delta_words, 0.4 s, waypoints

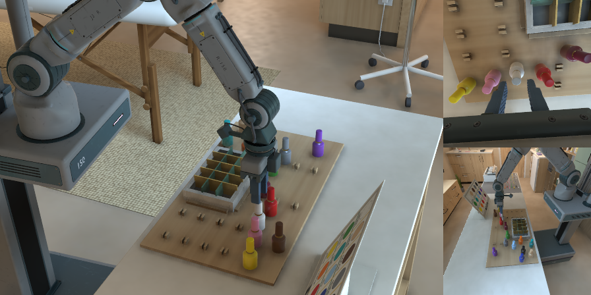R 62 930 1181, 0 100 -1, 40 1 92, 32. Base. Camera 1043, -1 56 83, 100 3 0

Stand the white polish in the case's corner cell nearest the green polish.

R left 2 down 33 near 1 B500500500
